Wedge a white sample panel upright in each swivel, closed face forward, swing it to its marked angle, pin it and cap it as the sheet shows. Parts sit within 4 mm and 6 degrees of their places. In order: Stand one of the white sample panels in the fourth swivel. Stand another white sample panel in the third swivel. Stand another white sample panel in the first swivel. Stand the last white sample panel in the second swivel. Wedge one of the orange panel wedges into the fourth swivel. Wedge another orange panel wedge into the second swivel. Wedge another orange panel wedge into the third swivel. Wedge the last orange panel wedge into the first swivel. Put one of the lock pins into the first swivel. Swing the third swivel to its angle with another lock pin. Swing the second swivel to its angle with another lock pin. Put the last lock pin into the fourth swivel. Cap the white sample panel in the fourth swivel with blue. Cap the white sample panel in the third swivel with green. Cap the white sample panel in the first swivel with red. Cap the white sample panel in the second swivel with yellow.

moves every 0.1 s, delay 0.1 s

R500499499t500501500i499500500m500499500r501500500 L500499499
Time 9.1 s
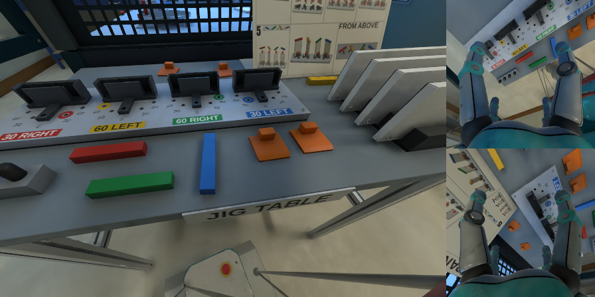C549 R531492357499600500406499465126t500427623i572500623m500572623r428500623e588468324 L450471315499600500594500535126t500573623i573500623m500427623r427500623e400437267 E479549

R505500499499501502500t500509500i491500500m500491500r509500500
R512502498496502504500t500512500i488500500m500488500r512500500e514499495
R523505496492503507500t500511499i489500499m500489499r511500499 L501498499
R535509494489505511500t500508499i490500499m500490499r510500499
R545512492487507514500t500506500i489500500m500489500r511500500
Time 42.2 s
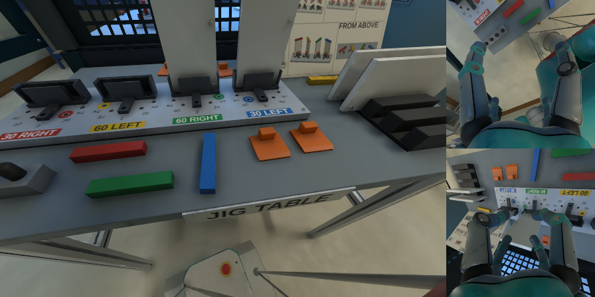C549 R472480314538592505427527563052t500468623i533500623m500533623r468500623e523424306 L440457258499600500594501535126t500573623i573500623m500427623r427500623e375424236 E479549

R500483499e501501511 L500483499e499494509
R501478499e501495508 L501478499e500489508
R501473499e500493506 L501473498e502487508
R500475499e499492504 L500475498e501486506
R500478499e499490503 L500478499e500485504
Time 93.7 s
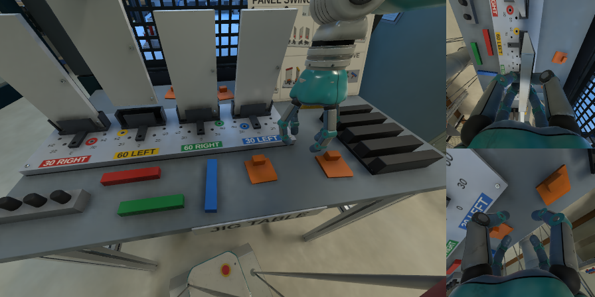C549 R537556307503597474514474404052t500468623i532500623m500533623r467500623e606492311 L441505334501600497419503558002t500511621i506500622m500495623r491500622e405454273 E479549

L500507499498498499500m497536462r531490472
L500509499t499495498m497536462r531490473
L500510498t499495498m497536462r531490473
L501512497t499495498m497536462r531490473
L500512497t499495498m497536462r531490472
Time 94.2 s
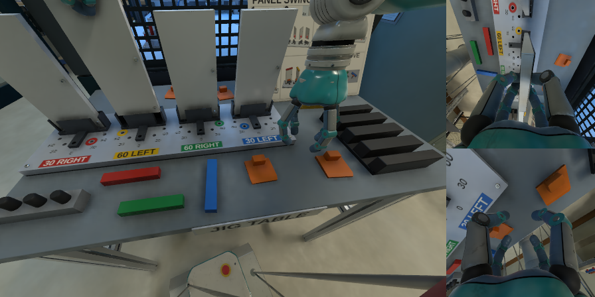C549 R537556307503597474514474404052t500468623i532500623m500533623r467500623e606492311 L441511334502600495418504557002t500511621i506500622m500495623r491500622e405457273 E479549

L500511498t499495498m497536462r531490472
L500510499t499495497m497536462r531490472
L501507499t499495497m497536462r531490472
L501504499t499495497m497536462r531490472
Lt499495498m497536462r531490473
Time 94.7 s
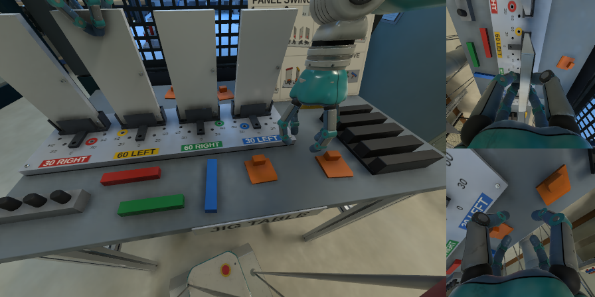C549 R537556307503597474514474404052t500468623i532500623m500533623r467500623e606492311 L441516334502600495418504557002t500510620i506500622m500495623r491500622e404460273 E479549

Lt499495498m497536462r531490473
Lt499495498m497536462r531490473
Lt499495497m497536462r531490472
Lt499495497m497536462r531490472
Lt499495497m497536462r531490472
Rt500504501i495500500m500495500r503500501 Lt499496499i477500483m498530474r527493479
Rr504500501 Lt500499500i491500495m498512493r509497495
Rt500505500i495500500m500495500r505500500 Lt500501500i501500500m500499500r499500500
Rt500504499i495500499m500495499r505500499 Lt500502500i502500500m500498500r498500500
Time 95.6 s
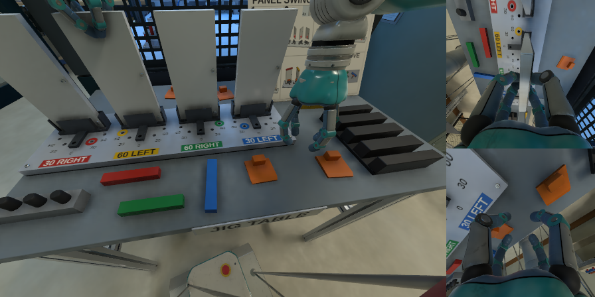C549 R537556307503597474514474404044t500472624i528500623m500528623r470500623e606492311 L441516334502600495418504557005t500511621i507500623m500493623r490500622e404460273 E479549

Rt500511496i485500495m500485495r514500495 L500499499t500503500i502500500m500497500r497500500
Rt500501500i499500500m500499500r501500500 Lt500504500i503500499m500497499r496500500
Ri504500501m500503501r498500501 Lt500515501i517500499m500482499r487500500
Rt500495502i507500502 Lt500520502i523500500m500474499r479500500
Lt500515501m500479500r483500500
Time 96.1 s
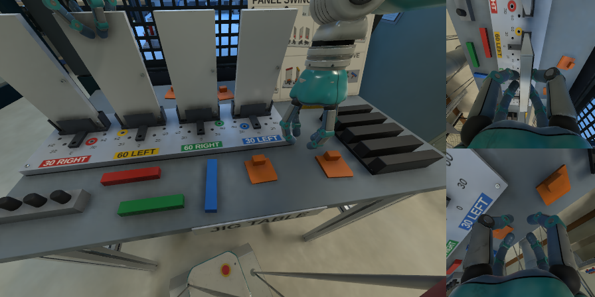C549 R537556307503597474514474404038t500474623i525500623m500525623r474500623e606492311 L441516334502600495418504557034t500526622i521500622m500479623r478500622e404460273 E479549

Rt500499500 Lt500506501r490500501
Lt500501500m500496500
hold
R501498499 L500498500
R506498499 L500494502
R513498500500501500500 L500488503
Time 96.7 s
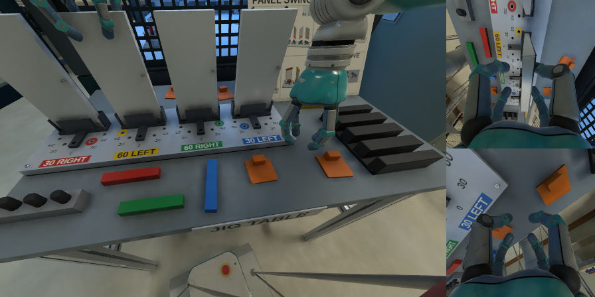C549 R537556307503597474514474404040t500473623i526500623m500526623r474500623e607492310 L441516334502600495418504557052t500532623i532500623m500467623r467500623e405460273 E479549

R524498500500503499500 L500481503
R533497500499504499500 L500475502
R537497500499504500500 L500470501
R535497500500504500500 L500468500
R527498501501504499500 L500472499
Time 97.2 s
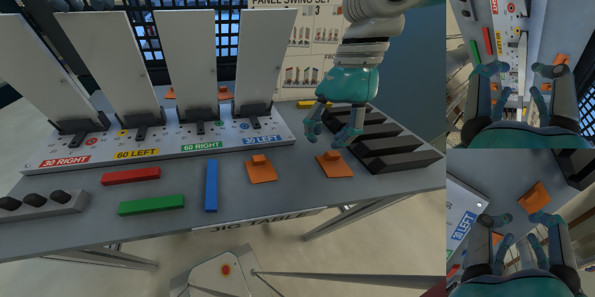C549 R552555307502596474509473404040t500473623i526500623m500526623r474500623e620483302 L441504336502600495418504557052t500532623i532500623m500467623r467500623e407453274 E479549

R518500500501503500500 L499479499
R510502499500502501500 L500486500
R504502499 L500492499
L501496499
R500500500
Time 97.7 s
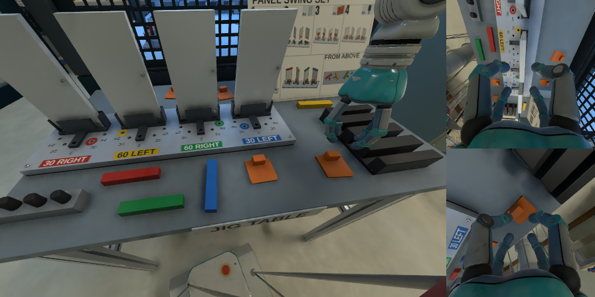C549 R559556307501597474505474404040t500473623i526500623m500526623r474500623e623480299 L441496335502600495418504557052t500532623i532500623m500467623r467500623e408450273 E479549

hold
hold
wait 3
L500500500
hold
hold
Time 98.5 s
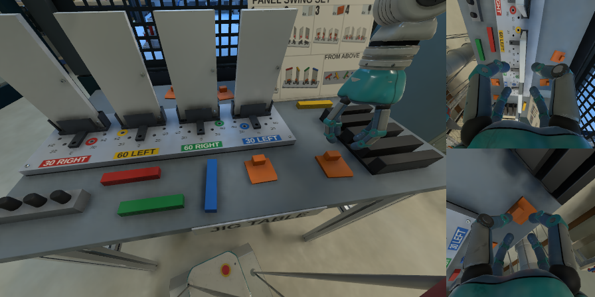C549 R559556307501597474505474404040t500473623i526500623m500526623r474500623e623481299 L441496336502600495418504557052t500532623i532500623m500467623r467500623e408450273 E479549

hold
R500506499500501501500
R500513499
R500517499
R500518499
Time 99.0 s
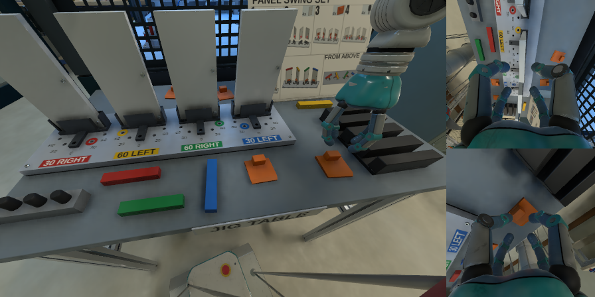C549 R559559307500597474504474404040t500473623i526500623m500526623r474500623e623482299 L441497336502600495418504557052t500532623i532500623m500467623r467500623e408450273 E479549

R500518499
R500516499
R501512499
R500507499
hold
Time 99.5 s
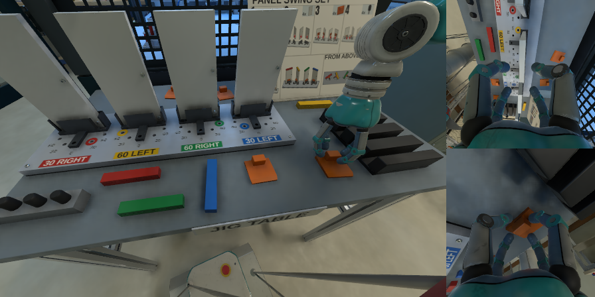C549 R559569307500596474504474404040t500473623i526500623m500526623r474500623e621488299 L441497336502600495418504557052t500532623i532500623m500467623r467500623e408450273 E479549

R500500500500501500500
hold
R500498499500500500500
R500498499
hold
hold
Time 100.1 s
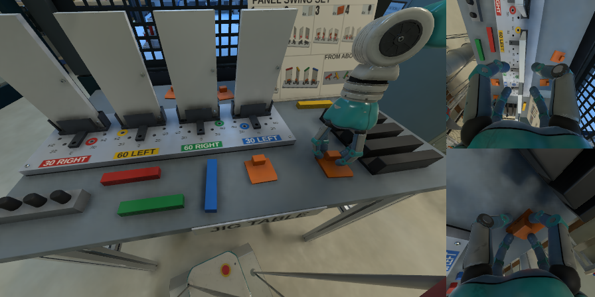C549 R559570307500596474504474404040t500473623i526500623m500526623r474500623e621489299 L441497336502600495418504557052t500532623i532500623m500467623r467500623e408450273 E479549

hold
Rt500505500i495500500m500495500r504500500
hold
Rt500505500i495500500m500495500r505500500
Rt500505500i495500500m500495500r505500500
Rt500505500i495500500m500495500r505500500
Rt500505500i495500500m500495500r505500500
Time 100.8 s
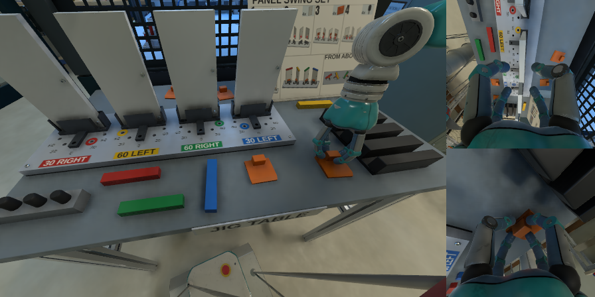C549 R559570307500596474504474404025t500481623i520500623m500519623r480500623e621489299 L441497336502600495418504557052t500532623i532500623m500467623r467500623e408450273 E479549

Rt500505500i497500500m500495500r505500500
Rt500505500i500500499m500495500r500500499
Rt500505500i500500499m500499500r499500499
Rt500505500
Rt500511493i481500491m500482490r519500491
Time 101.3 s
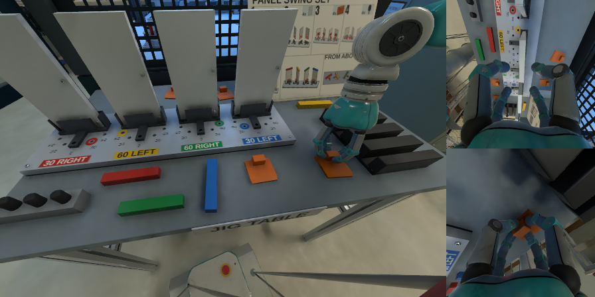C549 R559570307500596474504474404017t500488624i520500623m500517624r479500623e621489299 L441497336502600495418504557052t500532623i532500623m500467623r467500623e408450273 E479549

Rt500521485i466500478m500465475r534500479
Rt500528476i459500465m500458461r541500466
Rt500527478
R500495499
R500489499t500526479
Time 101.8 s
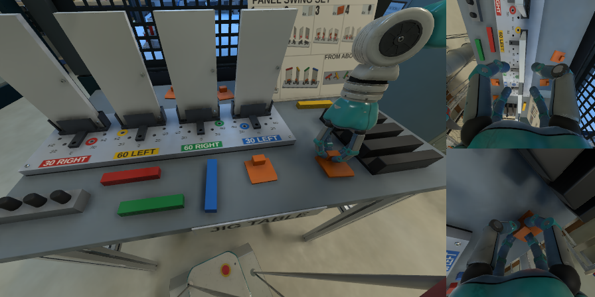C549 R559569307500596474504474404012t500490622i517500622m500515623r483500622e621488299 L441497336502600495418504557052t500532623i532500623m500467623r467500623e408450273 E479549

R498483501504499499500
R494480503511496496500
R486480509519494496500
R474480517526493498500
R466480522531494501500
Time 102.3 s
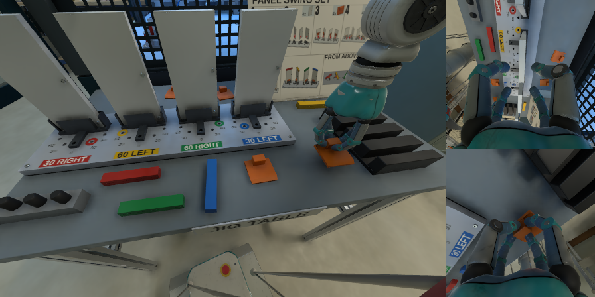C549 R553560312505600500511499401012t500490622i517500622m500515623r483500622e619487302 L441497336502600495418504557052t500532623i532500623m500467623r467500623e408450273 E479549

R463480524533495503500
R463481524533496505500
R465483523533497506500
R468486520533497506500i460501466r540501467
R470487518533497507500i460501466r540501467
